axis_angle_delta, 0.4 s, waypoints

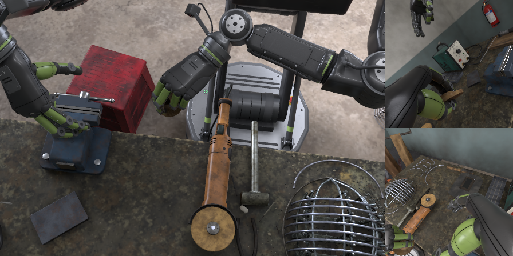R 484 -394 1145, -32 54 -78, 95 24 -22, 87, tips 15 -4 125, 24 98 125, 7 98 125, -10 40 66, -21 39 60. L 388 -261 978, 33 -30 -89, -67 59 -45, 4, tips 16 -39 123, 23 -59 124, 6 -58 124, -10 -43 56, -22 -42 51. Camera 801 -169 1766, -42 -3 -91, -12 99 2

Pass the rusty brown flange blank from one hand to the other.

right position: 0.1 1.3 -0.6; gripper: 8.7; thumb: 0.0 0.1 0.0; index: 0.0 0.0 0.0; middle: 0.0 0.0 0.0; ring: 0.0 0.0 0.0; little: 0.0 0.0 0.0
left position: 4.1 0.8 3.9; rotation: -0.53 -0.33 -0.78 13.7; gripper: 0.0; thumb: 0.2 -1.5 -0.6; index: -0.1 0.8 -0.3; middle: 0.0 0.7 -0.3; ring: 0.0 0.0 0.0; little: 0.0 0.0 0.0
